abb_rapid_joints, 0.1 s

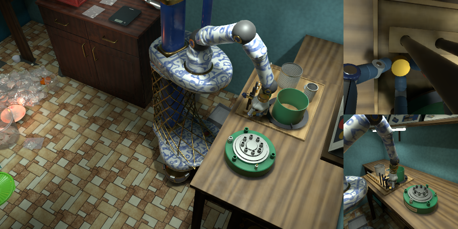R joints 7 47 23 116 -23 31 -56, 413 105 25, -17 7 -98, 5 100 6, 25, tips 0 -23 146, 20 12 147, -13 7 146. Torso joints 587. Base. Camera 1014 -939 1340, -51 40 -76, 62 78 0
MoveAbsJ [7.0,47.2,23.3,115.7,-22.6,30.8,-56.1], vmax, fine, tool0;
g_MoveTo 24.8;
Set_thumb [0.0,-23.4,146.4];
Set_index [19.9,11.6,146.9];
Set_middle [-12.9,7.4,146.2];
Set_torso [587.4];
Set_base [0.0,0.0,0.0];

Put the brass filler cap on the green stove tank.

MoveAbsJ [6.8,48.5,23.6,112.3,-22.3,33.0,-56.6], vmax, fine, tool0;
g_MoveTo 8.7;
Set_thumb [0.0,-16.6,144.0];
Set_index [9.6,5.3,142.5];
Set_middle [-5.9,3.1,142.1];
